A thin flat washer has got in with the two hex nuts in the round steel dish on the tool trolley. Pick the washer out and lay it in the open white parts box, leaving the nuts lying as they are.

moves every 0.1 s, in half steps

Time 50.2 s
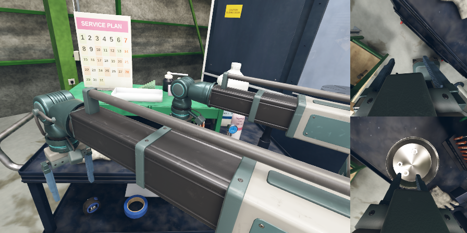C526 R512609394500600500572500569040e533546380 L439609341499600500566500575080e462546328

R502498498500498500500
hold
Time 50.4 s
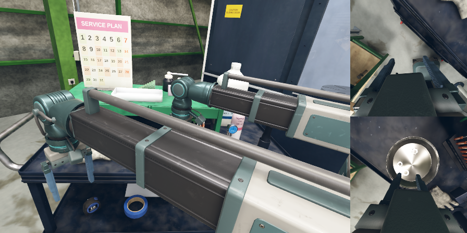C526 R512609393500600500572500570040e533546380 L439609341499600500566500575080e462546328

R502498500
R502498500500502500500
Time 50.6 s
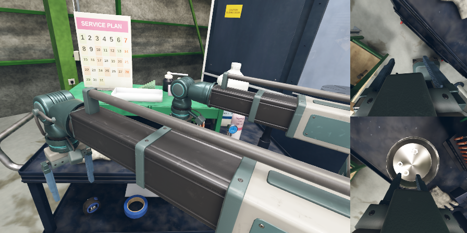C526 R512609394500600500572500570040e533546380 L439609341499600500566500575080e462546328

R502498498500510500500
R499498494500518500500
